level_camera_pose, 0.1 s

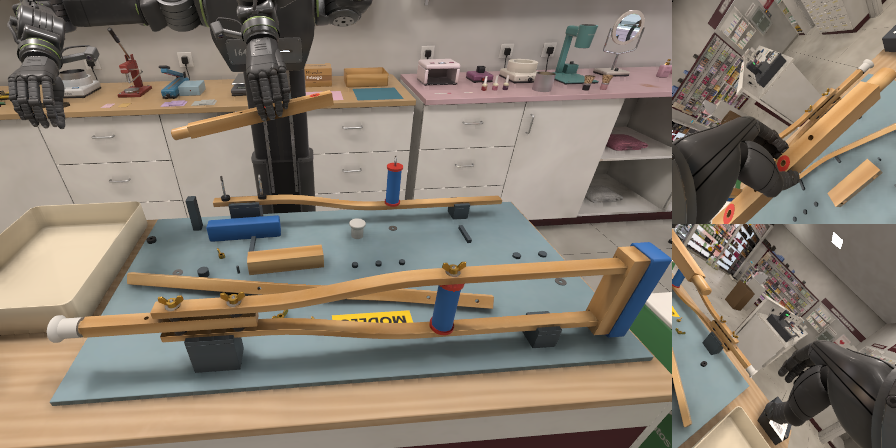R -500 208 651, 9 93 -35, 34 -36 -87, 36, tips 12 15 104, 17 63 105, 3 63 105, -11 64 102, -23 66 92. L -127 200 666, 9 100 -1, -12 3 99, 16, tips 13 -24 104, 18 -53 106, 4 -53 105, -10 -52 103, -22 -50 92. Base. Camera 551, -1 55 83, 100 1 0
R375552413509593465534464413036t500500500i500500500m500500500r500500500l500500500 L468550417509600499488503599016t500500500i500500500m500500500r500500500l500500500 B500500500

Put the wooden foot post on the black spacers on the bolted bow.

R363552417504599485539485409036 L464555421507600498490503599001t500475490i499515494m500506498r500504499l501501500
